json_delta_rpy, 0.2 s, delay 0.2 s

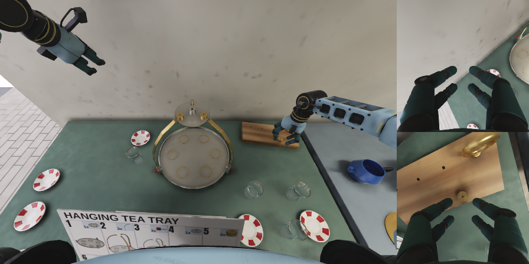R 529 -393 74, 0 0 -100, -50 -86 0, 34, tips 19 -25 131, 19 25 131, -19 25 131, -19 -25 131. L 579 326 409, 64 0 -77, -54 -71 -45, 21, tips 19 18 131, 19 -18 131, -19 -18 131, -19 18 131. Base. Head 0 52. Camera 129 0 634, 61 0 -79, 0 -100 0

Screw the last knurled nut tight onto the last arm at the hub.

{"right": {"position": {"x": 0.0, "y": 0.5, "z": -8.0}, "rotation": {"roll": 0.0, "pitch": 0.1, "yaw": 0.5}}}
